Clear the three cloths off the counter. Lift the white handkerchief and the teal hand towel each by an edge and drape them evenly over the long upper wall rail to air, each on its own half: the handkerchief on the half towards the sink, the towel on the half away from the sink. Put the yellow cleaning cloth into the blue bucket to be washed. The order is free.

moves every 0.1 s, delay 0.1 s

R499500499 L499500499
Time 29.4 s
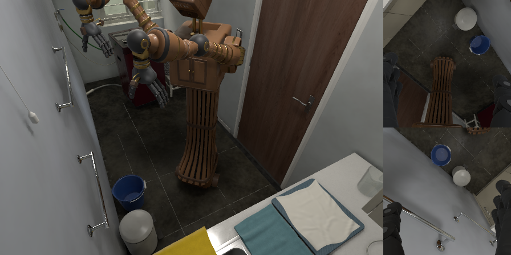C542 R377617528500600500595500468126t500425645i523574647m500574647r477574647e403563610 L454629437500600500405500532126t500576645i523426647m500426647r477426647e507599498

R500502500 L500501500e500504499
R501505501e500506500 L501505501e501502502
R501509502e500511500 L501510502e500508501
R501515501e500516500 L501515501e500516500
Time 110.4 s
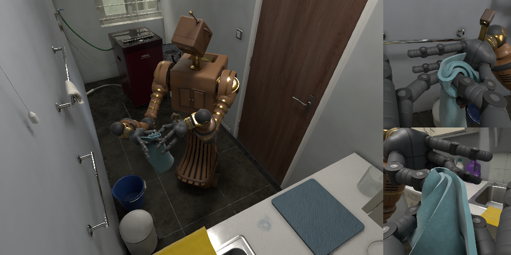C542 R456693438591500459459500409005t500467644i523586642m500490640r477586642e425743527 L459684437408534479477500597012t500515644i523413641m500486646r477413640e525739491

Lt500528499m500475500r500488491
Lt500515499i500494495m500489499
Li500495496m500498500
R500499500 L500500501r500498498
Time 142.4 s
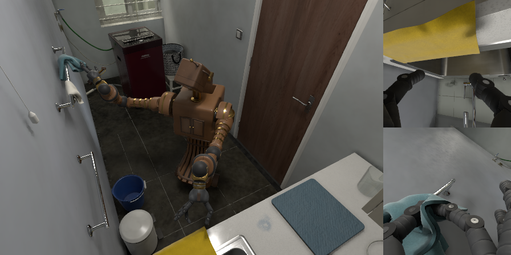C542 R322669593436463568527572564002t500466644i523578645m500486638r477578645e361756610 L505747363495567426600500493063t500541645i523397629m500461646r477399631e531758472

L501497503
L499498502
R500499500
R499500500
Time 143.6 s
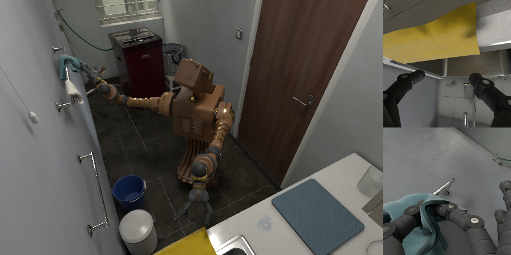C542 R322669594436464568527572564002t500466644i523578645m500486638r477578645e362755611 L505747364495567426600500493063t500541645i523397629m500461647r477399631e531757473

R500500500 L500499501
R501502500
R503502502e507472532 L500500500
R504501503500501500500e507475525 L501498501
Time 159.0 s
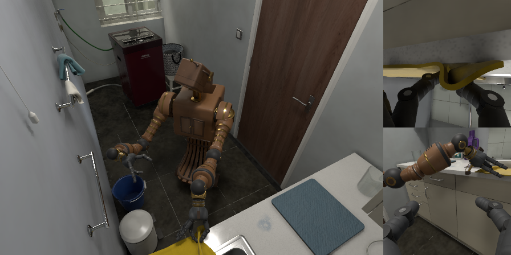C542 R431754449591500459459500409080t500450645i523600631m500548647r477600632e405804537 L506768352499561421600500499002t500512646i523402633m500492647r477405636e533764473

Li500506505r500503502
Li500507505r500503502
Li500507504
Li500504503r500503502
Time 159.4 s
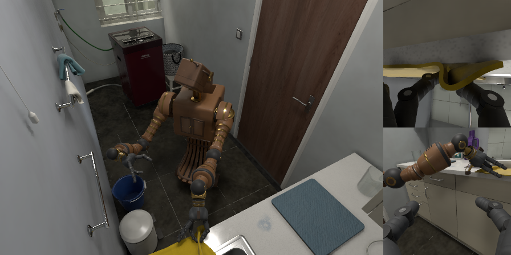C542 R431754449591500459459500409080t500450645i523600631m500548647r477600632e405804537 L506768352499561421600500499002t500512646i523409639m500492647r477410639e533764473

Li500505503
Li500505503
Li500502501
Li500502501
Li500502501
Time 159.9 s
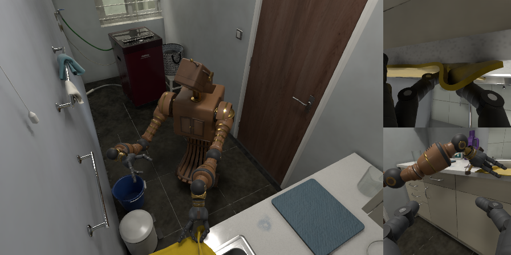C542 R431754449591500459459500409080t500450645i523600631m500548647r477600632e405804537 L506768352499561421600500499002t500512646i523415642m500492647r477412641e533764473

L500501500r500501500
L501496501i500502501
L501489502500502500500i500502501r500501501
L502478505499503500500r500504502
R501499500 L503468508498503500500r500504502
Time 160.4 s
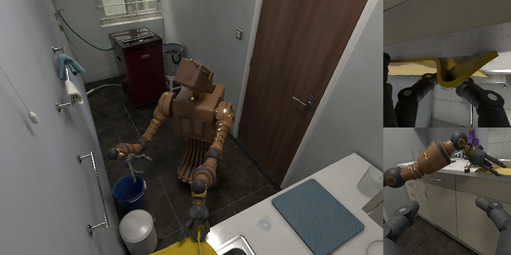C542 R431754448591500459459500409080t500450645i523600631m500548647r477600632e405804537 L506765353497561421600500497002t500512646i523418644m500492647r477413641e533764473

L502458511496503501500i500501500r500501500
L502450514494502501500r500501500
L500447517493501500500i500502500r500503501
L497448520492499501500i500503501
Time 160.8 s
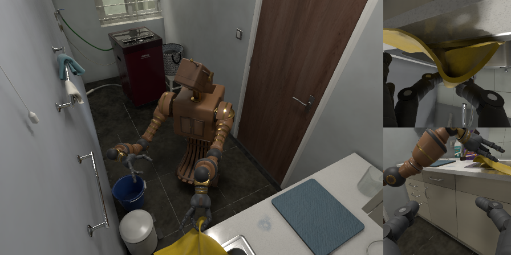C542 R431754448591500459459500409080t500450645i523600631m500548647r477600632e406804536 L507745358494555417600500493002t500512646i523419644m500492647r477417643e533763473

L493452525492497505500r500504502
L488458529493495509500
L484469531495491517500
L483480531496488523500
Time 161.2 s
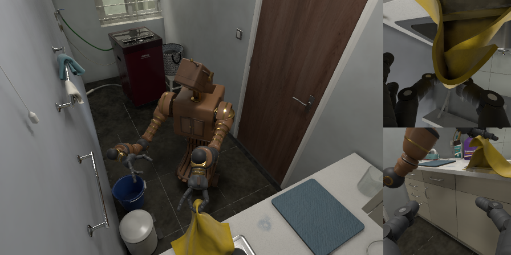C542 R431754448591500459459500409080t500450645i523600631m500548647r477600632e406804536 L503725369494545411599511498002t500512646i523422645m500492647r477421645e529762474

L488490526498487526500r500501500
L494497520500488527500
L500501516501489527500
L502502515502490527500
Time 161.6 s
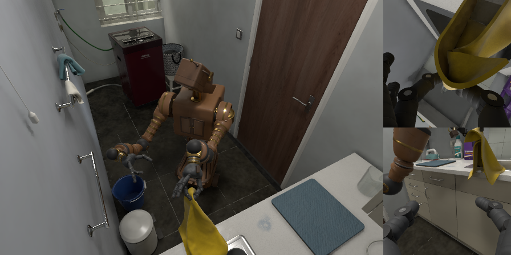C542 R431754448591500459459500409080t500450645i523600631m500548647r477600632e406804536 L498722380493540409586549516001t500511645i523422645m500492647r477423645e522768478

L501503516503492528500
L499505516503493528500
L496507515504494528500
L493508516505495529500
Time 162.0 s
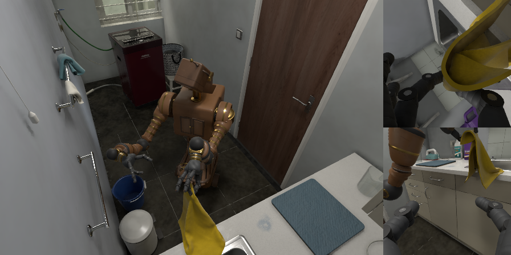C542 R431754448591500459459500409080t500450645i523600631m500548647r477600632e406804536 L498724387487540409555579527001t500511645i523422645m500492647r477423645e522774480

L490509517507497529500
L488510517508498528500
L486511518509500528500
L483512519510501527500
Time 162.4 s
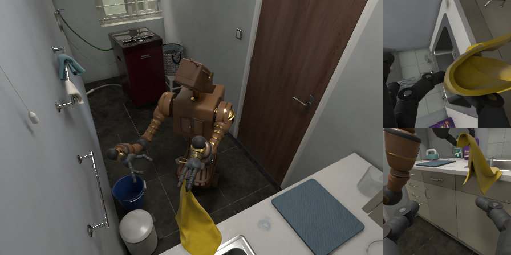C542 R431754448591500459459500409080t500450645i523600631m500548647r477600632e406804536 L493728395473541413514591538001t500511645i523422645m500492647r477423645e522780482

L481513520512502526500
L478514521514504526500
L477514522515505525500
L477514524516506524500
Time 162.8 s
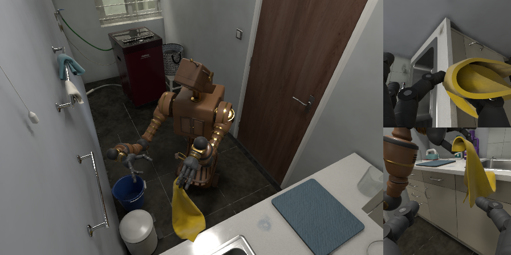C542 R431754448591500459459500409080t500450645i523600631m500548647r477600632e406804536 L483734404453542422481581556001t500511645i523422645m500492647r477423645e522786484

L476514526518507523500
L475513527519509521500
L476513529520510519500
L477513531521510518500
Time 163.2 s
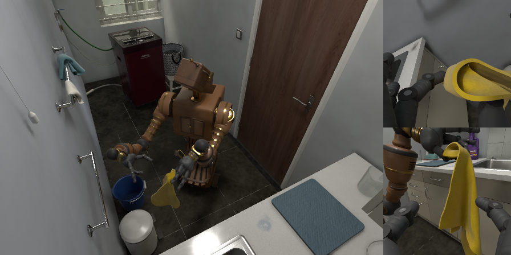C542 R431754448591500459459500409080t500450645i523600631m500548647r477600632e406804536 L472741416431541441465553577001t500511645i523422645m500493647r477423645e523793487

L478512532522511517500
L480511532522511516500
L485508528519510512500
L489505522515509509500
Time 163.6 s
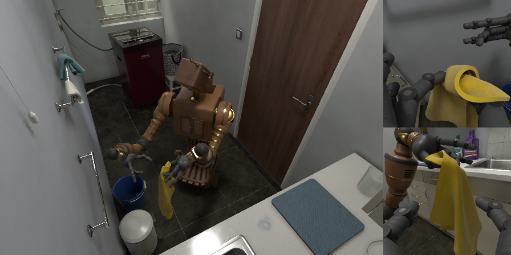C542 R431754448591500459459500409080t500450645i523600631m500548647r477600632e406804536 L462746431414537466470516594001t500511645i523422645m500493647r477422645e524799490

L493503515510506506500
L496502509506504503500
L498500504503502502500
L500500501501501501500
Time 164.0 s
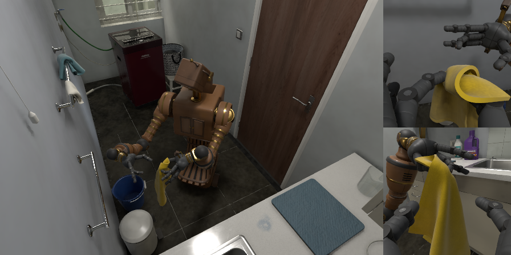C542 R431754448591500459459500409080t500450645i523600631m500548647r477600632e406804536 L459747437409534478477500597001t500511645i523422645m500493647r477422645e525801492

hold
hold
hold
R519502493
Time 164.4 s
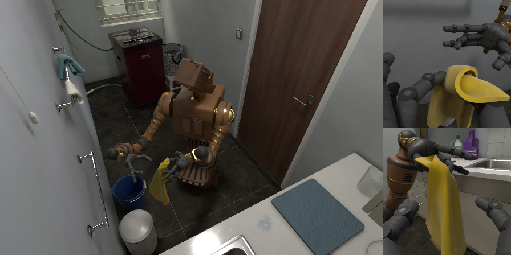C542 R431754448591500459459500409080t500450645i523600631m500548647r477600632e406804536 L459748437408534479477500597001t500511645i523422645m500493647r477422645e525801492

R539505485
R546506481
R542505483
R533502487
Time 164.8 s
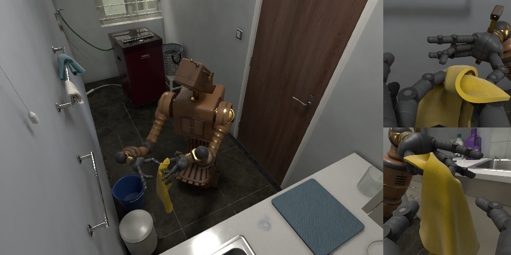C542 R447756442591500460460500409080t500450645i523600631m500548647r477600632e416806532 L459748437408534479477500597001t500511645i523422645m500493647r477422645e525801492

R524500490
R513499494
hold
hold
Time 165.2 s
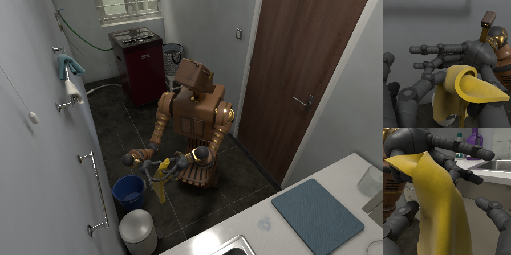C542 R456757438591500459459500409080t500450645i523600631m500548647r477600632e425806528 L459748437408534479477500597001t500511645i523422645m500493647r477422645e525801492

hold
Ri500502498r500503497
Rt500505500m500496500
hold
